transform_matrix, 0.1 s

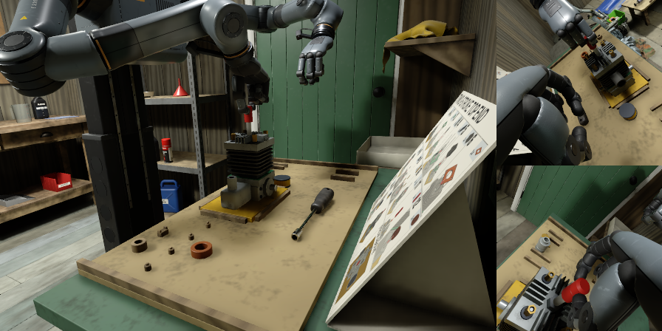R 454 -28 228, -1 5 -100, -5 100 5, 6, tips 16 30 107, 25 60 109, 6 45 63, -14 43 56. L 520 195 285, 0 0 -100, -4 100 0, 4, tips 17 -32 108, 25 -61 109, 6 -44 75, -13 -40 67. Base. Camera 848 -650 301, -53 81 -26, 84 54 -5
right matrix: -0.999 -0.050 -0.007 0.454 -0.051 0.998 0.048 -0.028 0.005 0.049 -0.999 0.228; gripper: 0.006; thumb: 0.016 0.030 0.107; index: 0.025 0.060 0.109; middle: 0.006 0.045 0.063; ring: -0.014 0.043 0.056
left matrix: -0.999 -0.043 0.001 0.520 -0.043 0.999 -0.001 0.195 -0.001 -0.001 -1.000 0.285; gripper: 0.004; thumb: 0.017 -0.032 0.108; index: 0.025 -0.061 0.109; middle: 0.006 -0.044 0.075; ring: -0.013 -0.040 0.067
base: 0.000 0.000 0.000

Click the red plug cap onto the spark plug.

right matrix: -0.999 -0.050 -0.007 0.455 -0.050 0.998 0.048 -0.028 0.004 0.049 -0.999 0.223; gripper: 0.000; thumb: 0.021 0.048 0.099; index: 0.024 0.042 0.098
left ring: -0.013 -0.040 0.066
